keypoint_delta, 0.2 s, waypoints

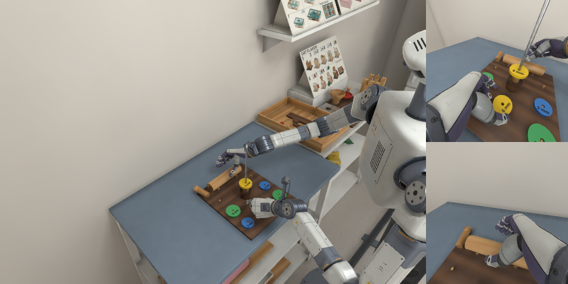R 5 922 975, -51 76 -39, -67 -7 74, 68, tips 15 6 125, 21 88 126, 4 88 125, -12 89 122, -28 91 109. L 143 952 793, 3 75 67, 100 0 -4, 45, tips 15 -6 125, 15 -88 125, 6 -44 74, -9 -40 66, -21 -39 60. Base. Camera 1009, -3 61 79, 100 5 0

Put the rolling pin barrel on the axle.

R500500501503500496497500503t500500500i500500500m500501500r500501500 L500506503505500500496500500i500500500m500500500r500500500l500500499 B500500500
